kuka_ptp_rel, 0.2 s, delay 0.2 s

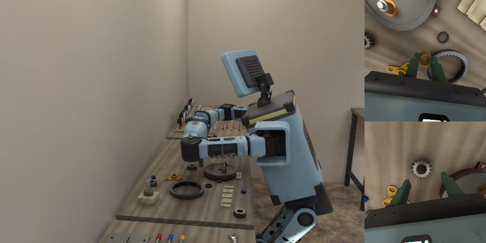R joints 107 32 -90 99 85 -88 -55, 494 -135 76, -1 -1 -100, -85 -53 1, 70. L joints 108 20 -85 109 -93 94 -70, 409 32 115, -1 0 -100, -36 93 0, 27. Torso joints 442. Base. Camera -34 1794 831, 29 -92 -26, -96 -29 -1

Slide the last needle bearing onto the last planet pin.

R: PTP_REL {A1 -0.90, A2 -0.47, A3 -0.59, A4 -1.28, A5 -0.71, A6 0.83, A7 -8.00}
L: PTP_REL {A1 -0.06, A2 -5.89, A3 -0.32, A4 -3.47, A5 -0.64, A6 -0.39, A7 0.12}
L: GRIP(0.0)
